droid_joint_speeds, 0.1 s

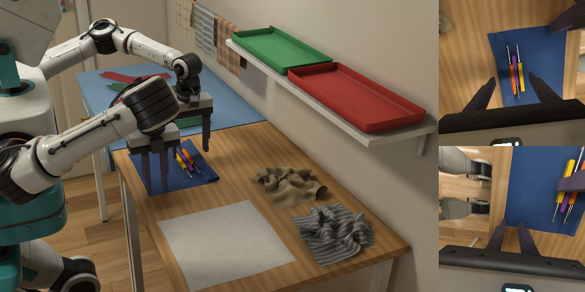R joints 123 22 -117 114 -66 67 -10, 370 -69 806, 0 0 -100, 100 0 0, 32. L joints 108 12 -105 77 -70 84 -29, 504 38 825, 0 1 -100, -100 0 0, 87. Torso joints 197. Base. Camera 96 -1138 1554, 34 80 -50, 92 -39 0

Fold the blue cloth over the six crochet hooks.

[0.00, 0.00, -0.01, 0.01, -0.01, -0.01, 0.01, 0.75, 0.01, -0.02, -0.18, 0.05, 0.05, -0.19, 0.01, 0.32, 0.004, 0.000, 0.000, 0.00]
